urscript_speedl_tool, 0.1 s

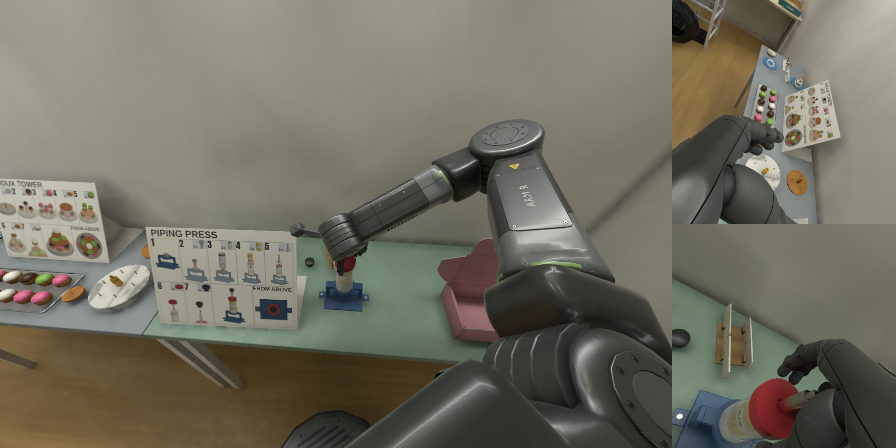R 26 492 398, 0 100 0, 29 0 96, 68, tips 15 5 124, 24 88 125, 7 88 125, -10 40 66, -21 39 59. L -502 143 219, -7 43 90, 96 -23 18, 96, tips 15 12 123, 21 -106 124, 4 -106 125, -13 -107 122, -28 -104 102. Base. Head -28 42. Camera 686, 0 67 74, 100 0 0

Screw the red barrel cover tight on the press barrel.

speedl(in_tool([-0.006, -0.001, -0.003, 0.01, 0.00, -1.93]), a=5) # right
rq_move(74) # right
set_thumb([0.000, 0.000, 0.000]) # right
set_index([0.000, 0.000, 0.000]) # right
set_middle([0.000, 0.000, 0.000]) # right
set_ring([0.000, 0.000, 0.000]) # right
set_little([0.000, 0.000, 0.000]) # right
speedl(in_tool([0.001, 0.005, 0.000, 0.00, 0.00, 0.00]), a=5) # left
rq_move(0) # left
set_thumb([0.000, 0.000, 0.000]) # left
set_index([0.000, 0.000, 0.000]) # left
set_middle([0.000, 0.000, 0.000]) # left
set_ring([0.000, 0.000, 0.000]) # left
set_little([0.000, 0.000, 0.000]) # left
set_base([0.000, 0.000, 0.00])
set_head([0.00, 0.00])
